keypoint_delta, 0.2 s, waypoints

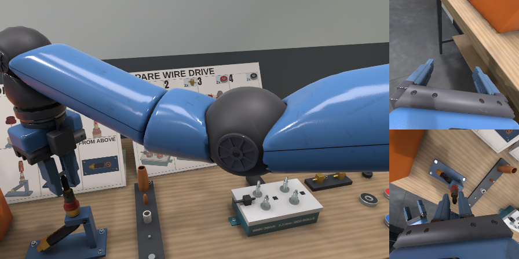R -235 304 375, 0 100 0, 57 0 82, 22. L -295 497 88, -78 57 24, 30 0 95, 94. Base. Camera 479, 0 47 88, 100 1 0

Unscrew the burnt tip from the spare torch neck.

R500499501488500521511500477 L500500501 B500500500
